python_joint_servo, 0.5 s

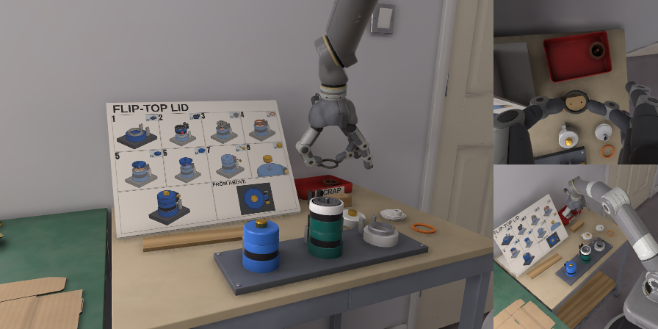R joints 11 47 -18 75 -3 52 66, 729 -302 110, 20 -19 -96, -33 -94 11, 37, tips 0 -31 158, 30 96 176, 0 29 160, -30 95 176. Torso joints 659. Base. Camera 93 319 303, 84 -50 -22, -51 -86 0
arm.servo_j([0.195, 0.823, -0.314, 1.313, -0.050, 0.902, 1.159])
arm.gripper.move(0.037)
arm.move_thumb(0.000, -0.031, 0.158)
arm.move_index(0.030, 0.096, 0.176)
arm.move_middle(0.000, 0.029, 0.160)
arm.move_ring(-0.030, 0.095, 0.176)
torso.move(0.659)
base.move(0.000, 0.000, 0.000)

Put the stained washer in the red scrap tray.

arm.servo_j([0.342, 1.015, -0.201, 1.093, 0.008, 0.774, 0.963])
arm.gripper.move(0.023)
arm.move_thumb(0.000, -0.025, 0.155)
arm.move_index(0.030, 0.095, 0.176)
arm.move_middle(0.000, 0.020, 0.156)
arm.move_ring(-0.030, 0.096, 0.176)
